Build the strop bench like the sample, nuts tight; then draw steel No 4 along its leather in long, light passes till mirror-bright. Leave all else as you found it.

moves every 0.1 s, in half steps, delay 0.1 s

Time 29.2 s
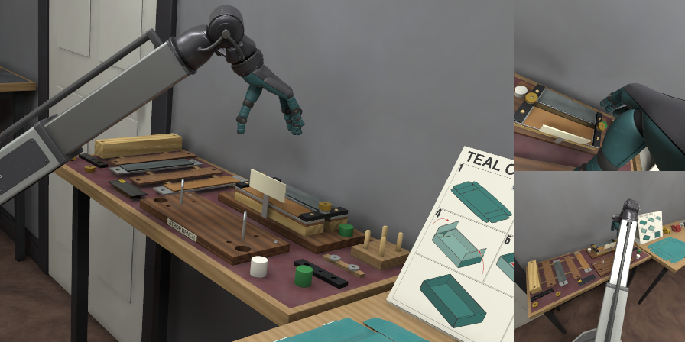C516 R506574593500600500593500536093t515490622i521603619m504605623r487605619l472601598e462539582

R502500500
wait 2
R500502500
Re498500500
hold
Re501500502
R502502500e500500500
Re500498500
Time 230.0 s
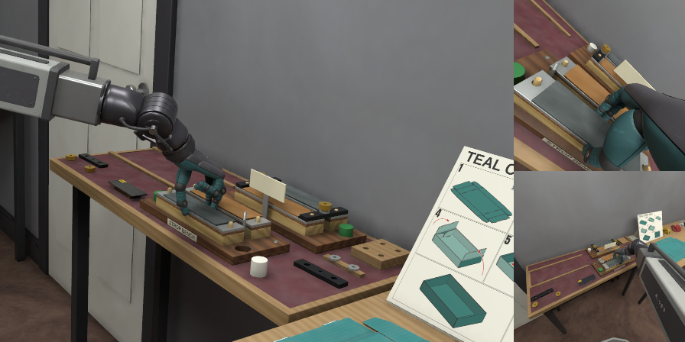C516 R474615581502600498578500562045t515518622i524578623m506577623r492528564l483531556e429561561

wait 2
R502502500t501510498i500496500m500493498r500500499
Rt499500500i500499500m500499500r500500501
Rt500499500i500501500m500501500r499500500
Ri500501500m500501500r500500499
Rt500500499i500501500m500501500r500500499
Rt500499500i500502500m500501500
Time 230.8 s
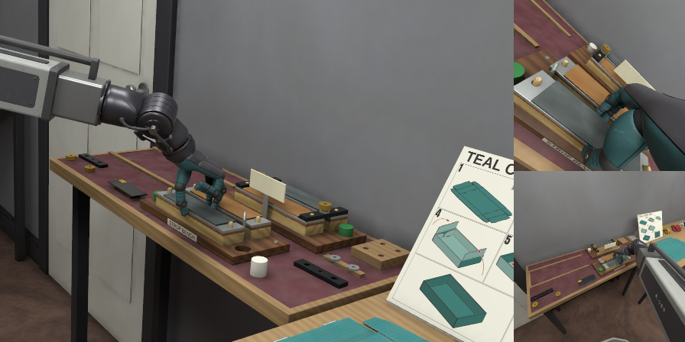C516 R474616581502600498578500562049t515515622i524579623m506579623r492528565l483531557e429561561

Rt500498500i500503500m500503500
Ri500502500
Rm500504500
R500498498
R500486498
R502468500
R506462485t500503500i500495500m500496500r499503513l499501514
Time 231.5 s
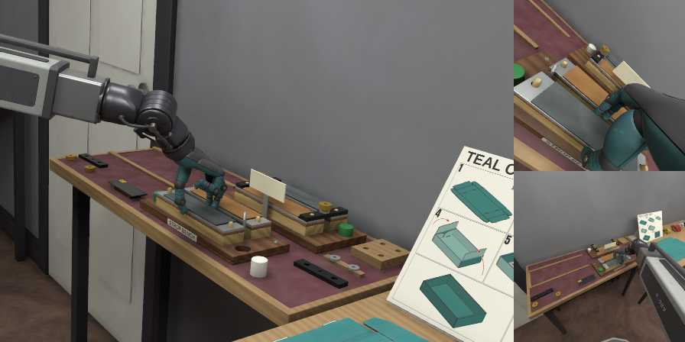C516 R474612581502600498578499562054t515513622i524581623m506583623r492528565l483531557e429558561

R516468454t500504500i500494500
R521480425502500500500i500494500m500495500
R516492405i500495500m500495500
R519500400501500502500t500502500m500495500
R535502404m500496500
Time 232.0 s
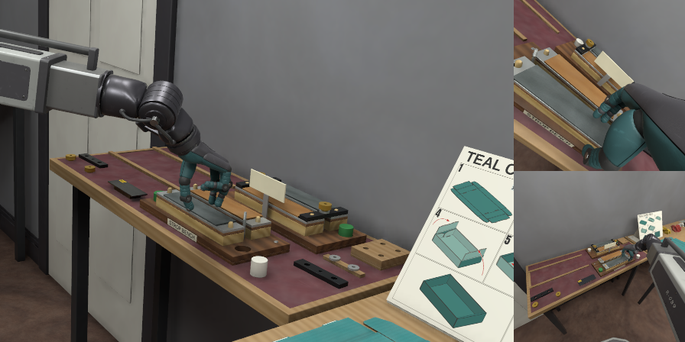C516 R478607561502600499578499562042t515518622i524573623m506575623r491531578l482532570e433555544

R556502411500502502500t500502500
R570500419t500503500
R578500429t500502500m500499500
R579502433500500500500t500509499i500496500m500495499r500499497l501500499
R569504441t500502500i500500501m501500500r499500500l500500501
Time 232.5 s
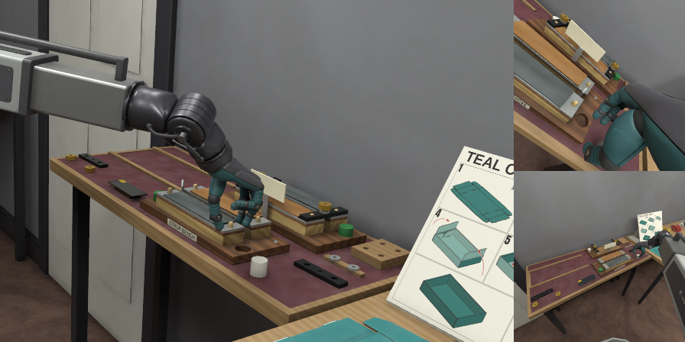C516 R496608539500600500579500562035t515522622i524572623m506572623r491531578l482532570e452555525

R557504448500500500500t500506499i500498500m500497499r500500499l501500500
R540508458t500498501i500502500m500502501r500500501l500501501
R523516475
R509516488
R503508495m500501500
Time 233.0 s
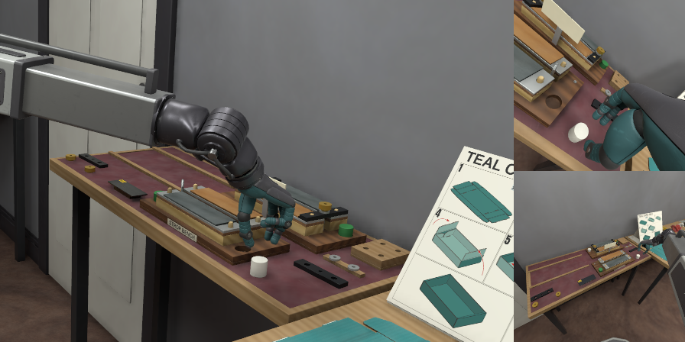C516 R505611530500600500579500562035t515523622i524573623m506572623r491531578l482533570e462558517

hold
hold
hold
R501512511
R501526519
R501538519
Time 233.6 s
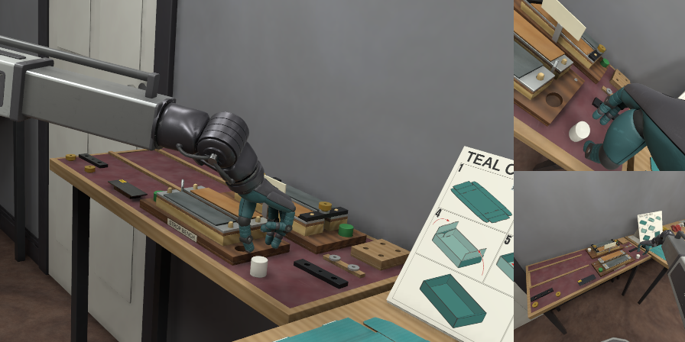C516 R505613532500600500579500562035t515523622i524573623m506573623r491531579l482533570e462560518

R501542513500502500500
R500536506
R501524502
R500512502
hold
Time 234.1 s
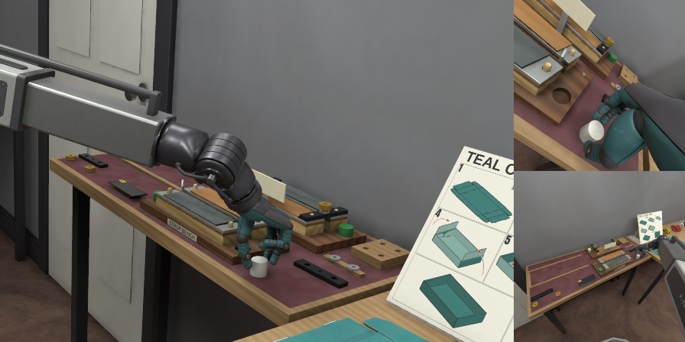C516 R505621533500600500579500561035t515523622i524573623m506573623r491531579l482533570e462567520

hold
R502500500t500505500i500496500m500496500
Rt500506500i500494500m500495500
Rt500506500m500495500
Rt500505500i500494500m500495500
Rt500503499i500498500m500499500r500500499
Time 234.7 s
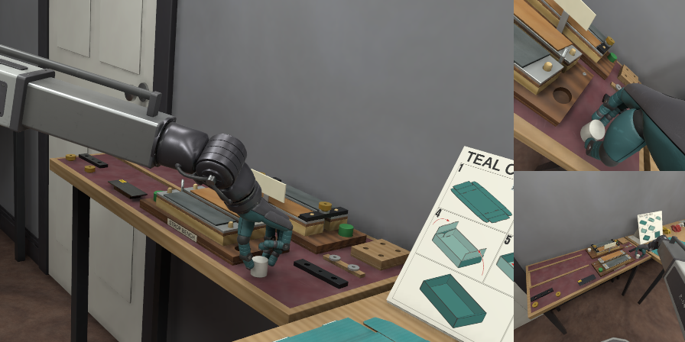C516 R505621533500600500579500561026t515527623i524568623m506568623r491531579l482533570e462567520

Rt500509497i499496499m500496498r500500497l501499499
Rt501514495i499493498m500494497r500499496l501499496
Rt501515495i499492498m500493497r500499496l502499496
Rt502515495i499491498m500492497r500499496l502499496
Rr500499496l502500496
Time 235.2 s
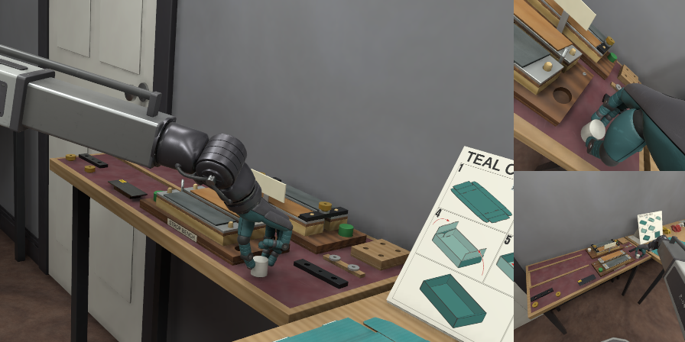C516 R505621533500600500579500561023t515529622i524567623m507567622r491530575l483532566e462567520

Rm499492498r500499496l501499496
Rr500499496l501499496
Rr500499496l500499496
R500494502r500499496
R499482506r500499496l500500498
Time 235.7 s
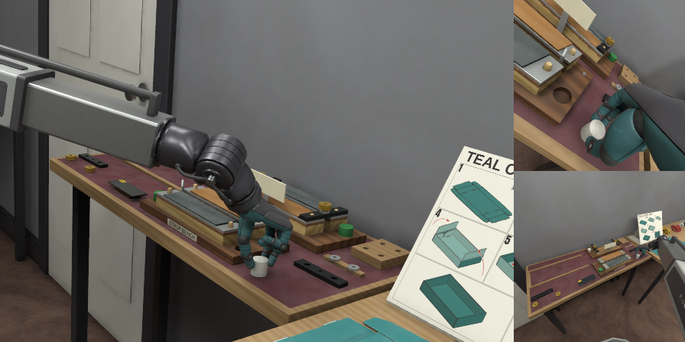C516 R505621533500600500579500561023t515529622i524567623m506567623r492529570l484530560e462567520

R496472516r500500496l500501498
R488468532
R482466547
R476466560r500500497
R475474564
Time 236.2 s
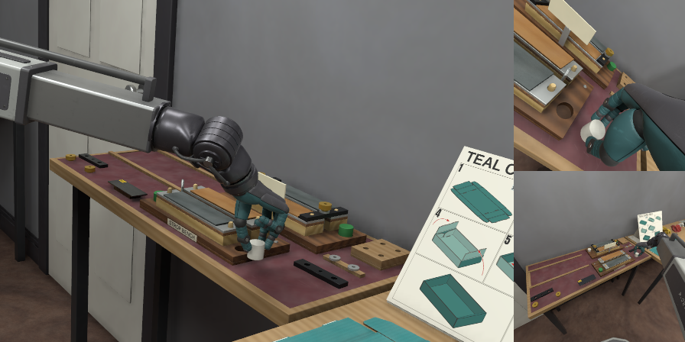C516 R502613541501600500579500561023t515529622i524567623m506567623r492529566l483531557e457559528

R477488556
R486502538
R496516517
R501520504
R500512500501498502500
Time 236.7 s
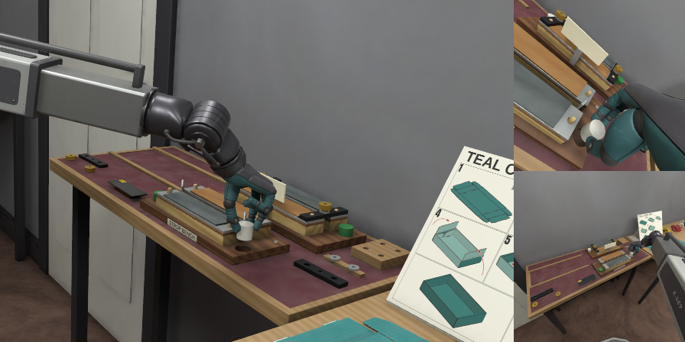C516 R498613551500600500579500561023t515529622i524567623m506567623r492528565l483531557e454560536

hold
R502500500500500500500
R502500500
hold
R500502500
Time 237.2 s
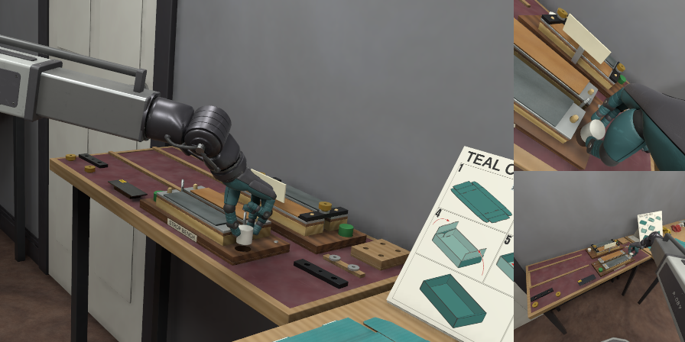C516 R498614551500600500579500562023t515529622i524567623m506567623r492528565l483531557e454560535

R500506500
R499510498
R499510498500500502500
R500508500
R502508500
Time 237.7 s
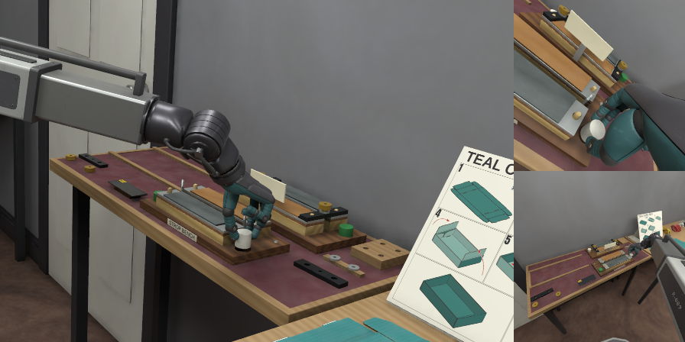C516 R497616551499600500579501562023t515529622i524567623m506567623r492528565l483531557e454562535

R502506500
R502506500
hold
R500504502
hold
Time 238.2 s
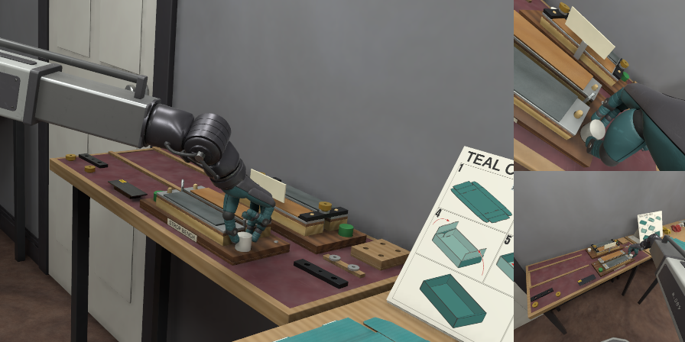C516 R497617551499600500579501562023t515529622i524567623m506567623r492528565l483531557e454563535

R500502500
R500504500
R500506500
R502508500
R502510500
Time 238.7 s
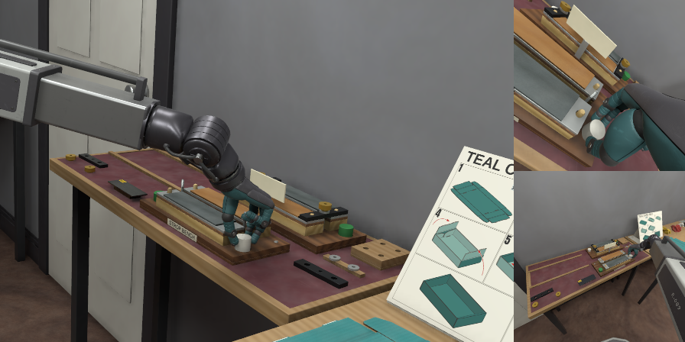C516 R497619551499600500579501562023t515529622i524567623m506567623r492528565l483531557e454564535

R502510500
R500506500
Rt500514495i498491498
hold
R502502500
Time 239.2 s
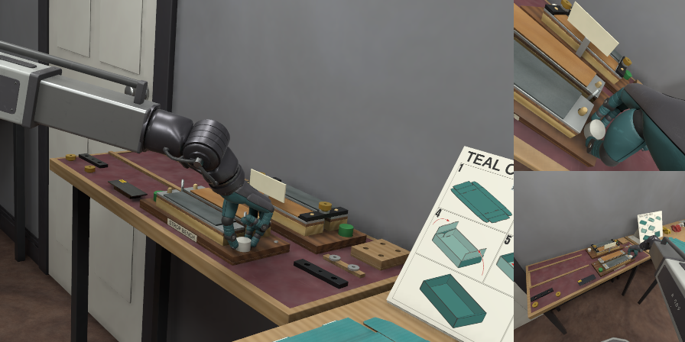C516 R497620551499600500579501562023t515529622i523567623m506567623r492528565l483531557e454565535

Rt501514496
Rt501507498i500496499m500497499r500500499
Rt501500500i500501500m500501500r500500501
Rt500499500r499500500
Ri500501500m500501500r500500499
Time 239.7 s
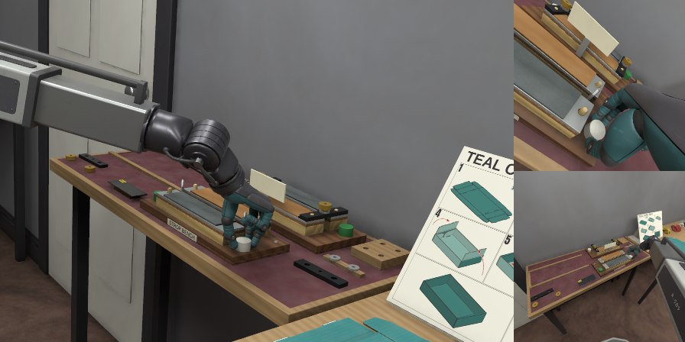C516 R497620551499600500579501562026t515527622i523568623m506568623r492528565l483531557e454565535

Ri500501500m500501500r500500499
Rt500499500i500502500m500502500
Rt500497500i500503500m500503500
hold
Ri500501500r500500503l500500502
Rr500500505l500499506
Rr499502508l499500507
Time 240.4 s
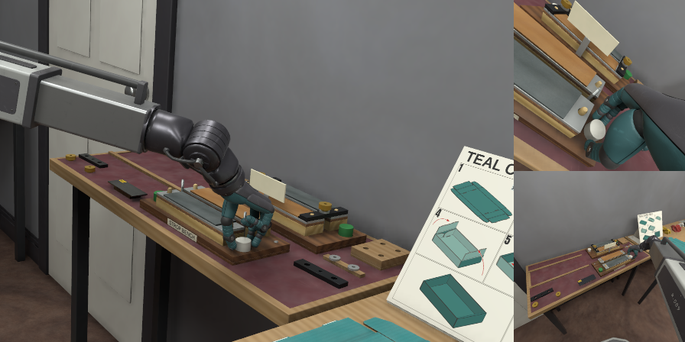C516 R497620551499600500579501562032t515524622i523571623m506571623r492528568l483531559e454565535

R500498500r499502507l499501509
R500486500l500501507
R502466500r500501503l500501506
R496446507r500501503
R489432518l500501503
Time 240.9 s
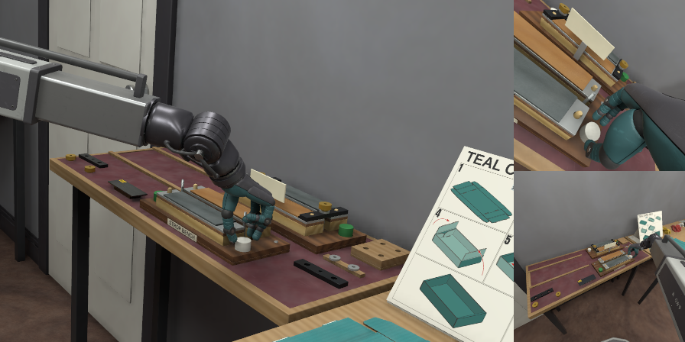C516 R497613551499600500579501561032t515524622i523571623m506571623r491531577l482531569e454560536

R478430536t500502500m500499500
R468438560t501508499i500497500m500496499r500500498l501500500
R461456579t500502500i500499500m501499500r500500499l500501501
R462472591500498500500t500499500
R466484599
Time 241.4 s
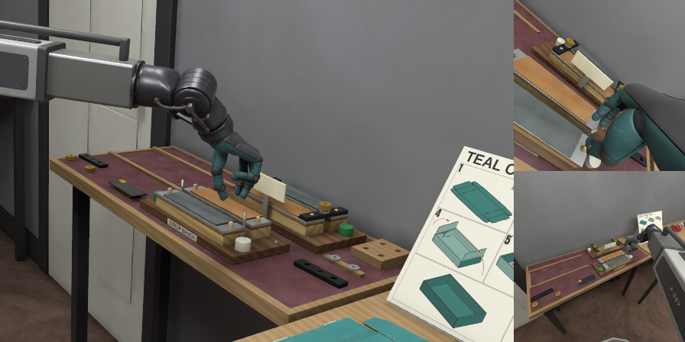C516 R488599568499600499579501562027t515527622i523570623m506569623r491531578l482532570e444548550

R470492602m500501500
R474498603502498500500
R478504602
R478508602
R476508603
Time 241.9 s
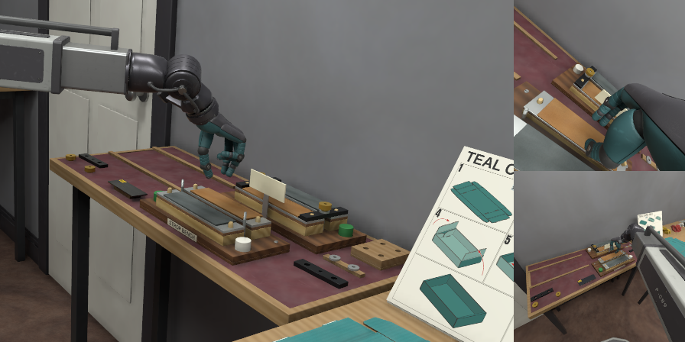C516 R481599596499600500578501563030t515526622i523570623m507570623r491532578l481532570e438547572

R472508602
R471508598
R465508596502498500500
R457508596
R450508590500498500500
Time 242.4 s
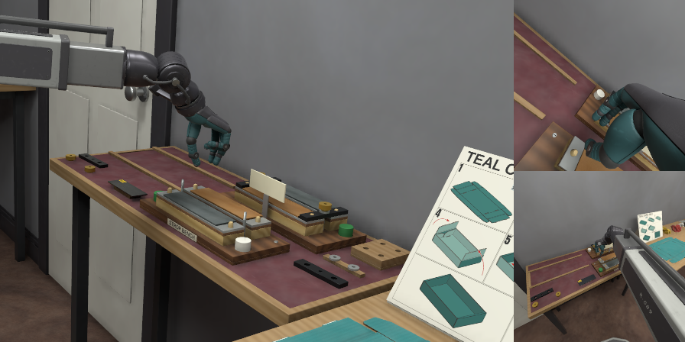C516 R472601623499600500577501563030t515526622i523570623m506570623r491532578l481532570e429549594

R443508587
R436508581
R429508577502498500500
R424508571
R421508567
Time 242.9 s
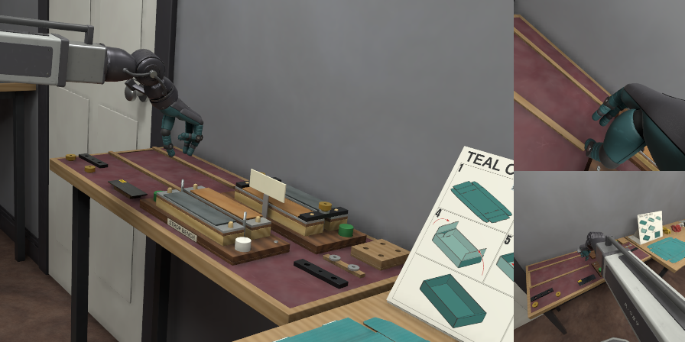C516 R453603645500600500577500564030t515526622i523570623m506570623r491532578l481532570e413551611

R420506562
R417506559502498500500
R415508559
R415508557
R413508558
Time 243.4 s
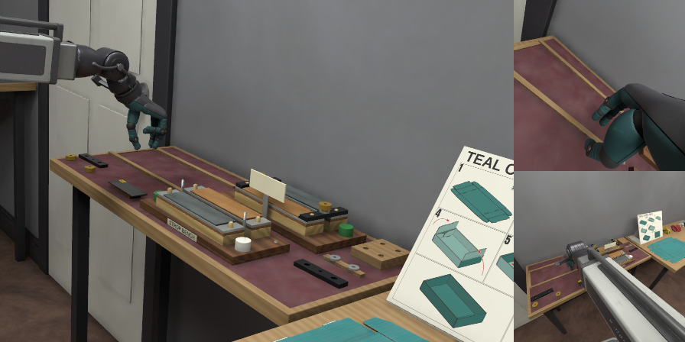C516 R430605661500600500576500565030t515526622i523570623m506570623r491532578l481532570e393552624

R415506559500498502500
R417506559
R420506562
R423508565502498500500
R430510565
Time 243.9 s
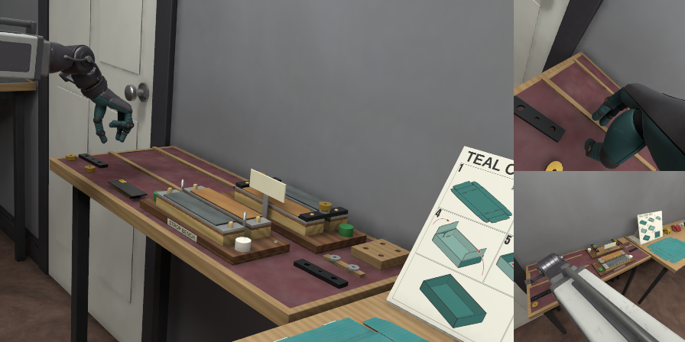C516 R407607678500600500576500565030t515526622i523570623m506570623r491532578l481532570e375554637

R442516557
R457524549
R473528534
R487528519
R496520507
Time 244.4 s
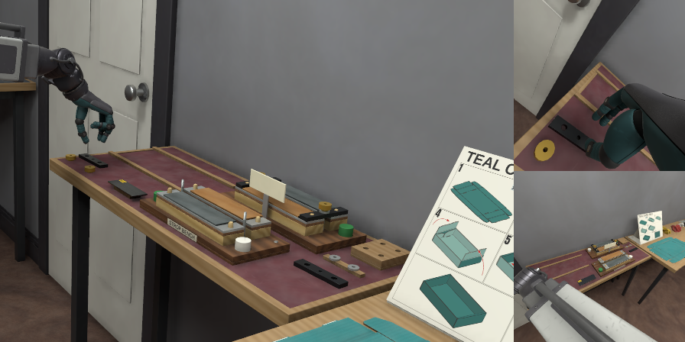C516 R397613690500600500575500566030t515526622i523570623m506570623r491532578l481532570e367559647

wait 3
R502500499
hold
R505500497
hold
hold
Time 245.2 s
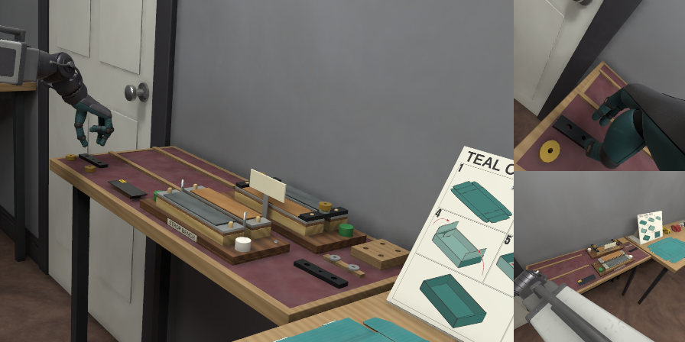C516 R397614690500600500575500566030t515526622i523570623m506570623r491532578l481532570e367560646

R502502499
R503516497
R503530497
R503540497
R503542497
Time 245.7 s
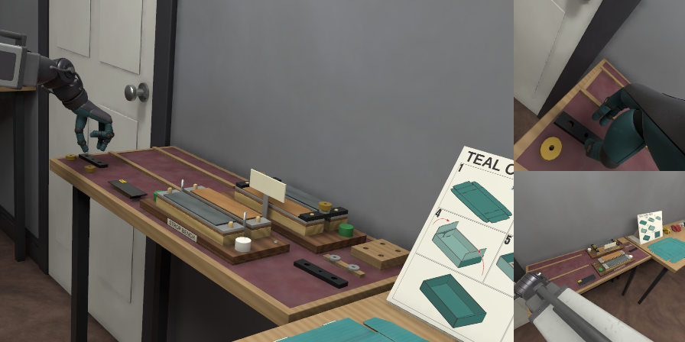C516 R397620689500600500575500566030t515526622i523570623m506570623r491532578l481532570e367564646

R502534499
R502524499
R502512499
hold
Rt500503500i500497500m500497500
Rt500504500i500494500m500495500
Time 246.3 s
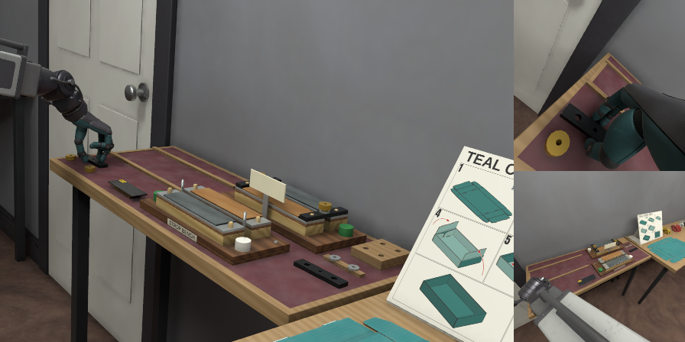C516 R397625689500600500575500566029t515526622i523570623m506570623r491532578l481532570e367569646

Ri500496500
Ri500495500m500495500
Rt500505500i500495499m500495500
Rm500495500
Rt500504499i500499500m500499499
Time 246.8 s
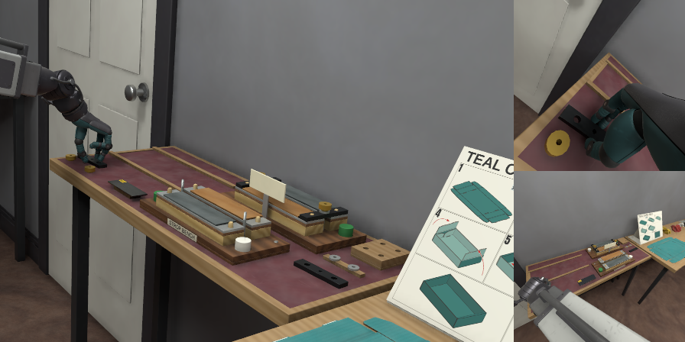C516 R397625689500600500575500566022t515526622i524563623m507563623r491532578l481532570e367568647

Rt501513496i499495499m499496498r500499497l501499498
Rt502521492i498491498m499492496r500499496l502499496
Rt502523491i498489497m499490495r500499496
Ri499489497m500489496r500499496l502500496
Rt502522492r500499496l502500496
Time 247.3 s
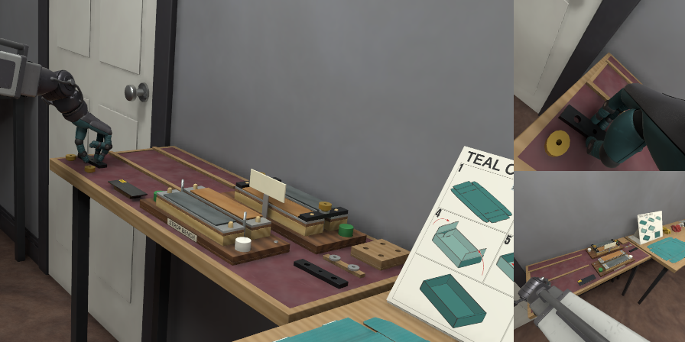C516 R397625689500600500575500566019t515529621i523562623m506563622r491530574l483531566e367569646

Rr500499496
Ri498489497r500499496l501499496
Rr500499496l500499496
R505496497500498500500
R508484494500496500500r500499496l500500497
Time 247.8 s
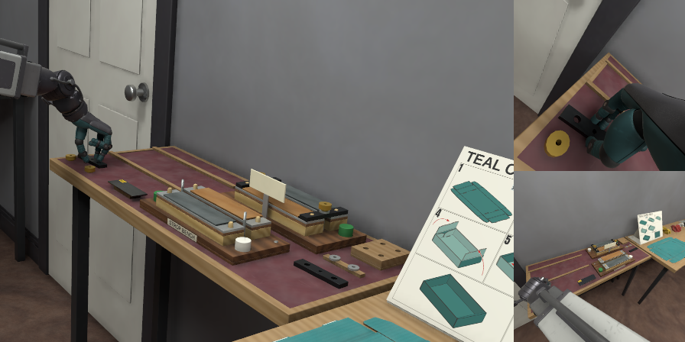C516 R397625689500600500575500566019t515529621i523562623m507562623r492529569l483530559e367568646

R517474484500490500500r500500496
R529474468500482500500
R541476453500474500500m499489495r500500497
R552480441500468500500
R558482434500464500500r500500497
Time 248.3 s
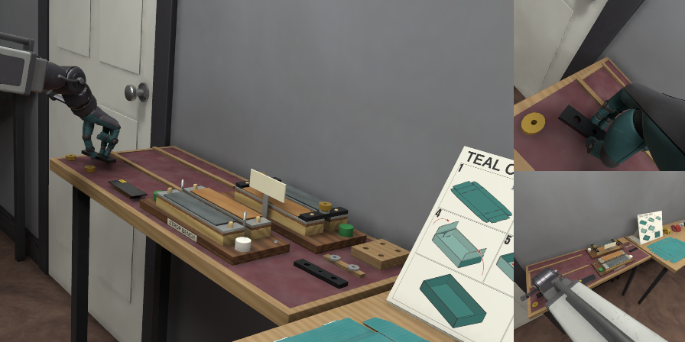C516 R405619679500600500561500579019t515529621i523562623m507562623r492528566l483531557e377563635

R561482431500462500500
R562482429500462500500
R561482431500462500500
R561482431498462500500
R561482431498460500500
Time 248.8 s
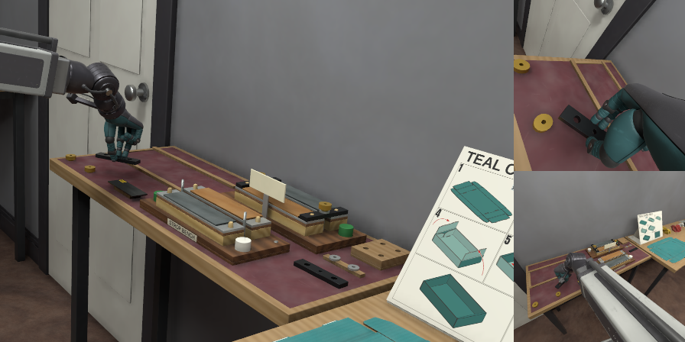C516 R421614661500600500530500595019t515529621i523562623m507562623r492528565l483531557e397559618

R561480431500460500500
R561482431500462500500
R561482431498462500500
R561482431498462500500
R561482431498462500500
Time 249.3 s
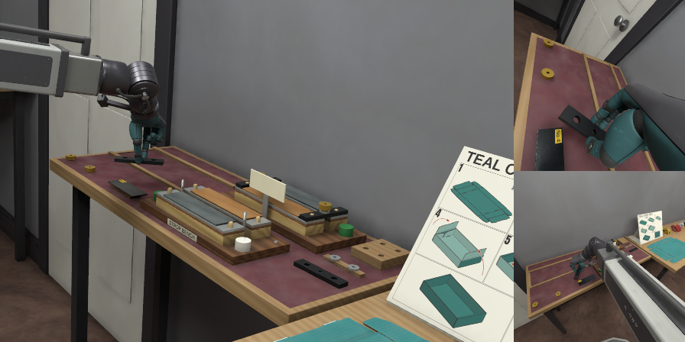C516 R437609643500600501494499600019t515529621i523562623m507562623r492528565l483531557e420556604

R561482431498462500500
R562482429498460501500
R561484431498462501500
R561484433498462500500
R558482434498462500500
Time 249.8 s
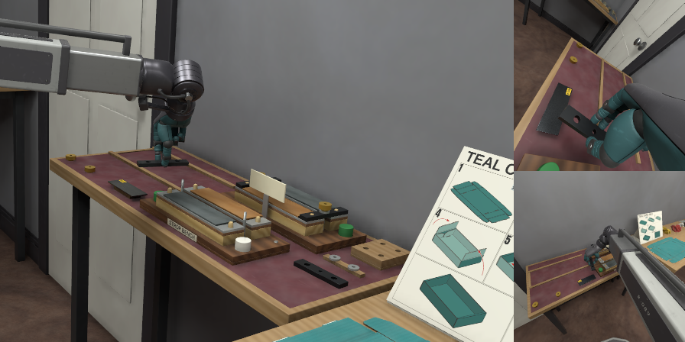C516 R453604624500600501460499591019t515529621i523562623m507562623r492528565l483531557e443552593

R553486439498466501500
R546492448498472501500
R534502463498480500500
R522514477498486500500
R511516488
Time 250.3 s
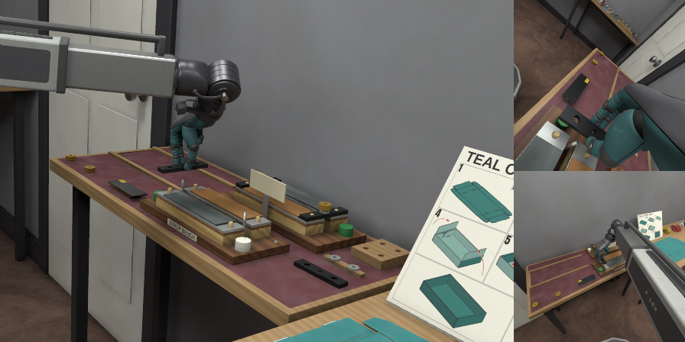C516 R463603612500600501439499580019t515529621i523562623m507562623r492528565l483531557e459551587

hold
hold
R500500500
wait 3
R500500502
hold
